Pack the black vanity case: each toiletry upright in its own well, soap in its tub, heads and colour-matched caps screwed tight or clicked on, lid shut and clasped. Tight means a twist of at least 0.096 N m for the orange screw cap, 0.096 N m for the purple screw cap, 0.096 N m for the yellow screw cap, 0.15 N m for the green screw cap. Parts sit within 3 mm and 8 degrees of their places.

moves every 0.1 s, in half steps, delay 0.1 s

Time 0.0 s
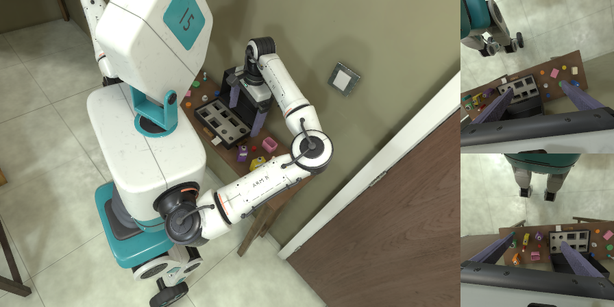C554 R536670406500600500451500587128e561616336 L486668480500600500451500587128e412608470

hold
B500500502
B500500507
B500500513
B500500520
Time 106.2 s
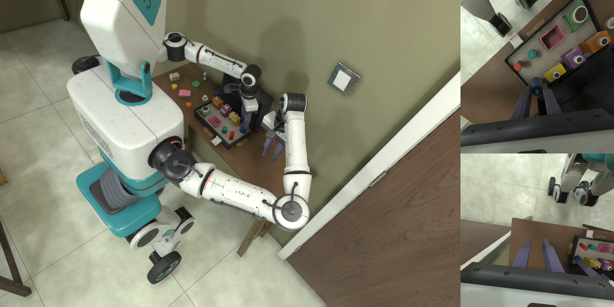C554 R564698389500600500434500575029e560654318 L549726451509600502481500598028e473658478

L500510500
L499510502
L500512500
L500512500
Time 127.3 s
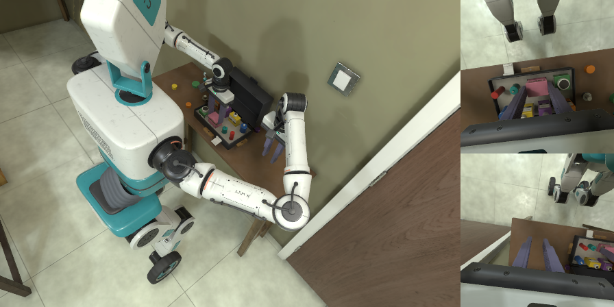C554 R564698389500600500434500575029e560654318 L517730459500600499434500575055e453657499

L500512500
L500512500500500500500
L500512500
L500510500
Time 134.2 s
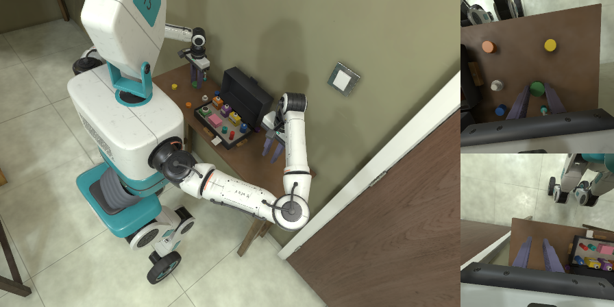C554 R564698389500600500434500575029e560655318 L492743526500600500435500576039e419665515

L503462474500488500500
L506464448500474500500e496476499
L509468425500454500500e504474498
L512472409497436500500
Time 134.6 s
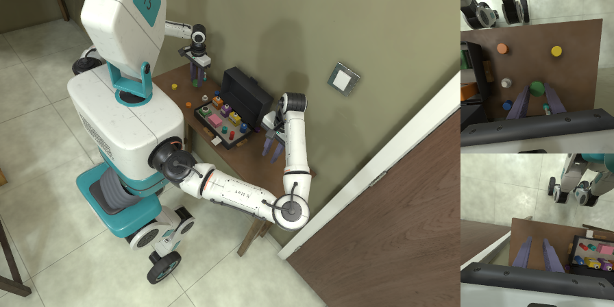C554 R564698389500600500434500575029e560655318 L493736520500600500427500569039e418662515

L513474405497422500500
L513476405497416500500
L516474405498414499500
L520476405497414500500e537476489
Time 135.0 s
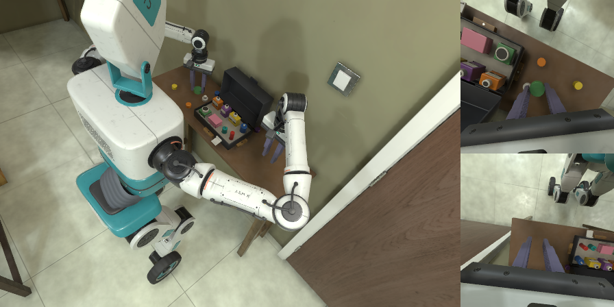C554 R564698389500600500434500575029e560655318 L495730499500600500402500520039e422658514

L527476409497422500500
L533476418499434502500
L532484436500452500500
L529492454498468499500
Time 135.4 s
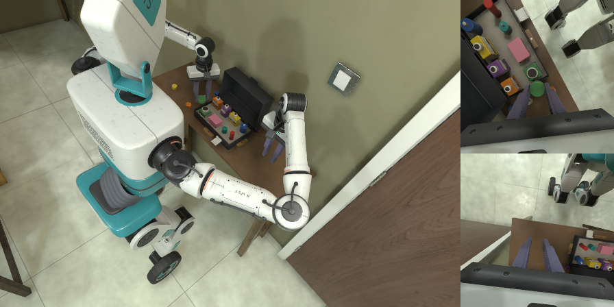C554 R564698389500600500434500575029e560655318 L501725480500600500407500462039e433653510

L517508475498484499500
L506520489498494499500
L501516498
hold
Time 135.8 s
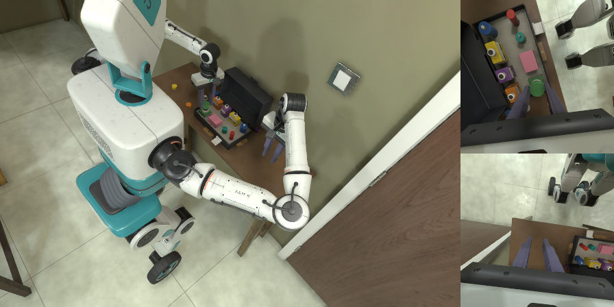C554 R564698389500600500434500575029e560655318 L505726473500600500414500449039e438653508

L500500500
hold
hold
L500508500
L502516501
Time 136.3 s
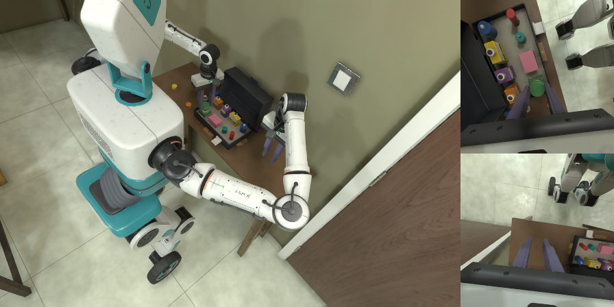C554 R564698389500600500434500575029e560655318 L505726473501600499414500449039e438654508

L502520501
L500518500
L500510500
hold
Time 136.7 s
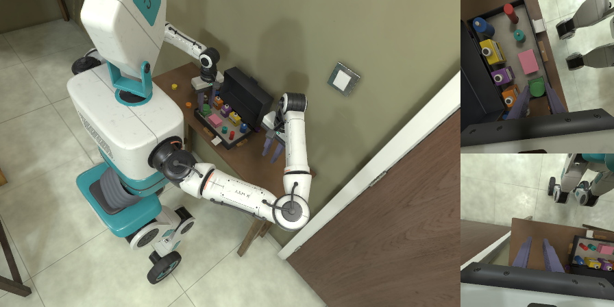C554 R564698389500600500434500575029e560655318 L505730473501600499414500449039e439656508

L500500500
hold
L500500500500504500500
L500502500500528500500
L500502500500554500500
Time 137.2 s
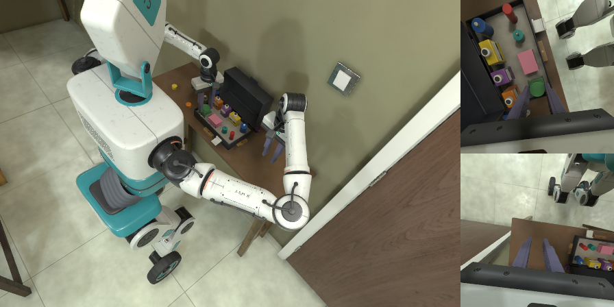C554 R564698389500600500434500575029e560655318 L505730473501600500412500452039e439656508

L500504500500574500500
L500504500501586498500
L500504500501590498500
L500502500500592500500
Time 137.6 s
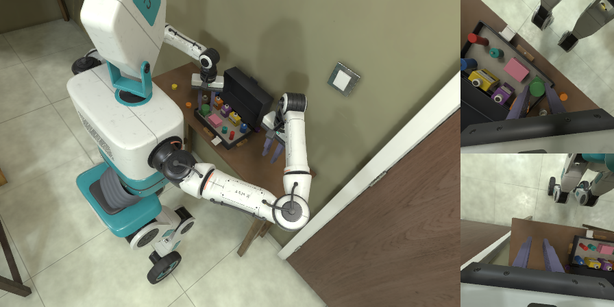C554 R564698389500600500434500575029e560655318 L505731473500600500400500500039e439658508

L500502500500592500500
L500502500501590498500
L500504500501590498500
L500502500500592500500
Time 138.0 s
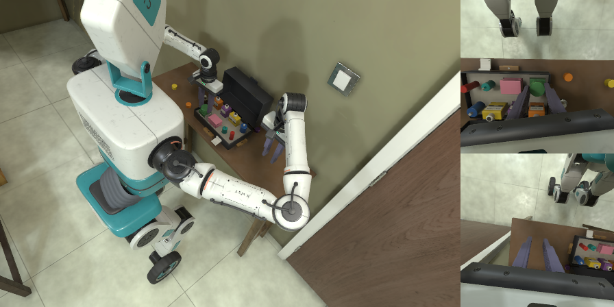C554 R564698389500600500434500575029e560655318 L505731473500600500429500570039e439660508

L500502500500592500500
L500504500500592500500
L500502500500590500500
L500502500500590500500
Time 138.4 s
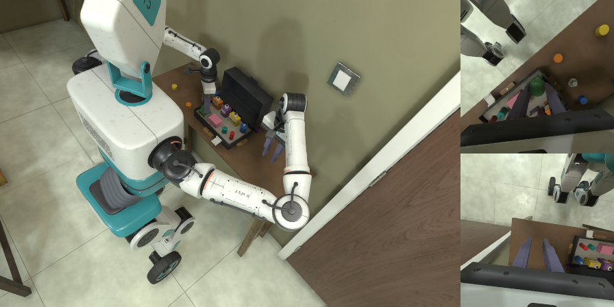C554 R564698389500600500434500575029e560655318 L505731473500600500491500600039e439662509

L500504500501592498500
L500504500501592498500
L500502500500590500500
L500504500500590500500
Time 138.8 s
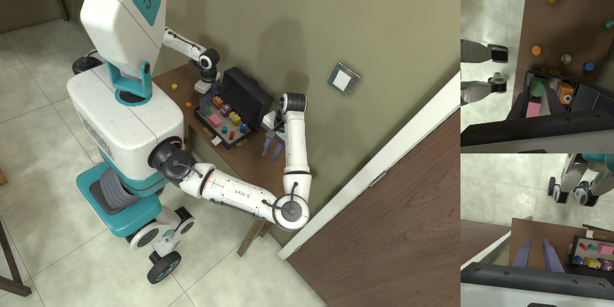C554 R564698389500600500434500575029e560655318 L505731473500600500557500582039e439663509

L500504500500592500500
L500502500500592500500
L500502500500592500500
L500504500501590498500
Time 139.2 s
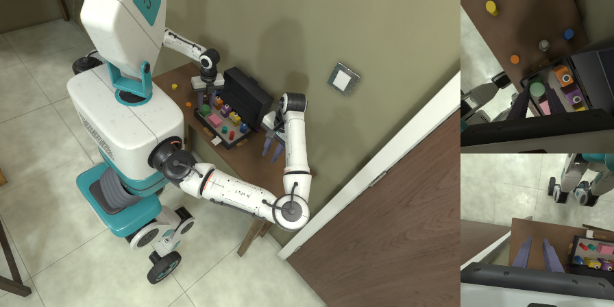C554 R564698389500600500434500575029e560655318 L505731473500600500596500526039e439664509

L500504500501590498500
L500502500500592500500
L500502500500592500500
L500504500500590500500
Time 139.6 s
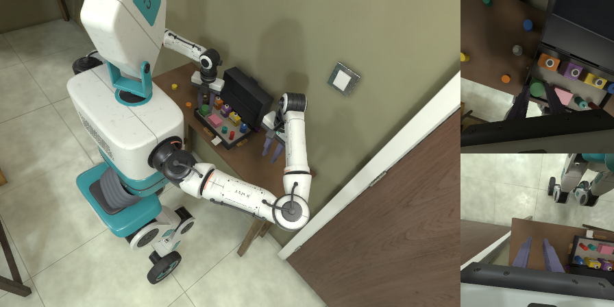C554 R564698389500600500434500575029e560655318 L505731473500600500594500466039e439665509

L500502500500590500500
L500502500501592498500
L500504500500592497500
L500504500500592500500
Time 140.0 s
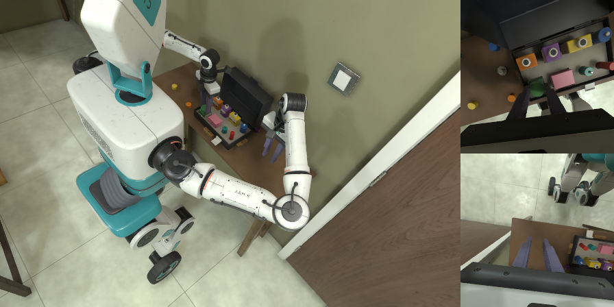C554 R564698389500600500434500575029e560655318 L505731473500600500543500410039e439666509

L500502500500590500500
L500502500500582500500
L500502500500550500500
hold
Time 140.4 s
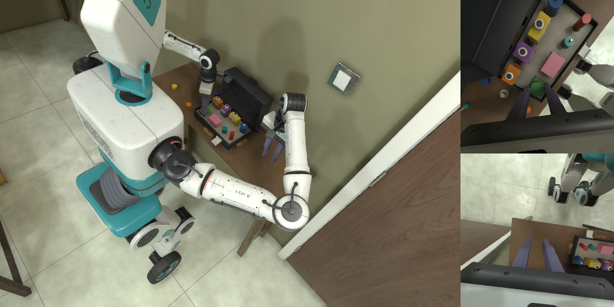C554 R564698389500600500434500575029e560655318 L505731473500600500482500402039e439667509

hold
L500502500500500500510
L500502500500500500509
hold
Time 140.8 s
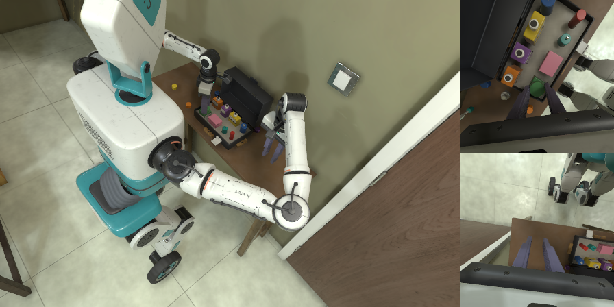C554 R564698389500600500434500575029e560655318 L505731473500600500479500402042e439667508

hold
hold
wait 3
L500500500500472500500
L500500500500442500500
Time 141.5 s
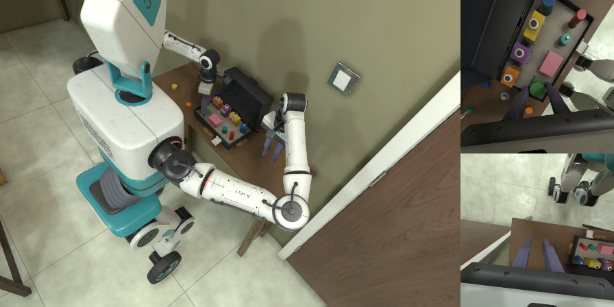C554 R564698389500600500434500575029e560655318 L505731473500600500482500402048e439667508

L500500500500418500500e500498500
L500500500500402500500
L500500500500396500500
L500500500498396499500e500500500
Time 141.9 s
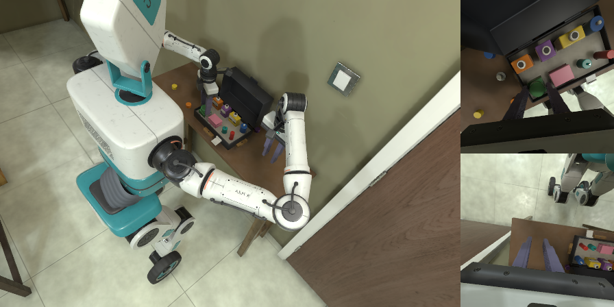C554 R564698389500600500434500575029e560654318 L505731473500600500546500411048e439667508

L500500500498396499500
L500500500499396502500
L500500500499394502500e504498498
L500500500500394500500
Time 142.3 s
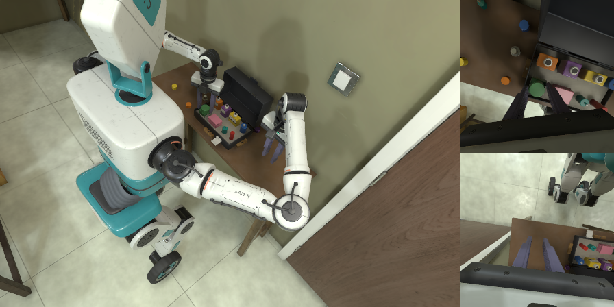C554 R564698389500600500434500575029e560655318 L505731473500600500596500471048e439668509

L500500500500396500500
L500500500499396502500e500500500
L500500500499396502500
L500500500500396500500
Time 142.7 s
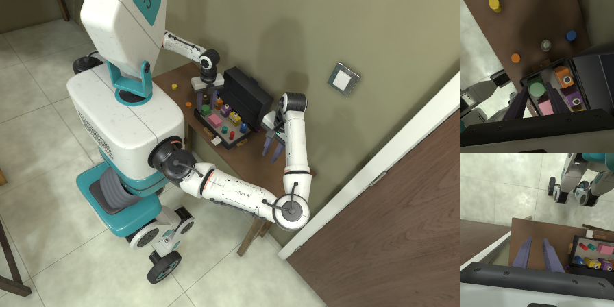C554 R564698389500600500434500575029e560654318 L505731473500600500587500548048e439668509

L500500500500394500500e500500500
L500500500499394502500
L500500500499396502500
L500500500500396500500e499496502
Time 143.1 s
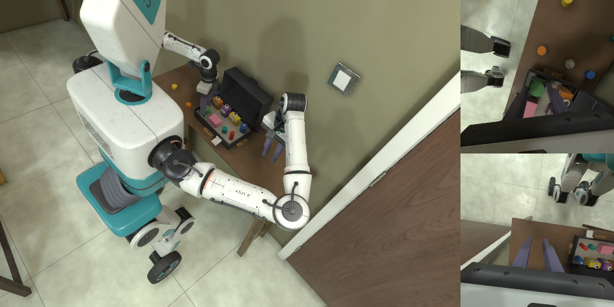C554 R564698389500600500434500575029e560654318 L505731473500600500526500597048e439668508

L500500500500396500500
L500500500499394502500
L500500500498394499500
L500500500500396500500
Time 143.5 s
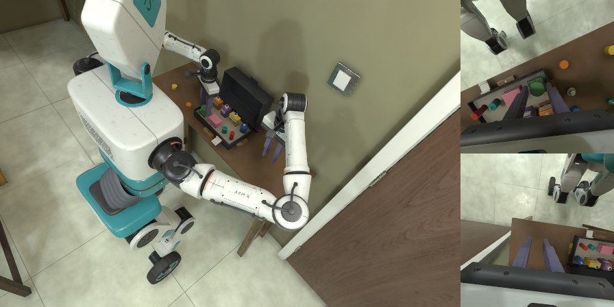C554 R564698389500600500434500575029e560655318 L505731473500600500448500586048e439668508

L500500500499396502500e500498500
L501500498498402499500
L500500500500440500500
L498500499500480500500
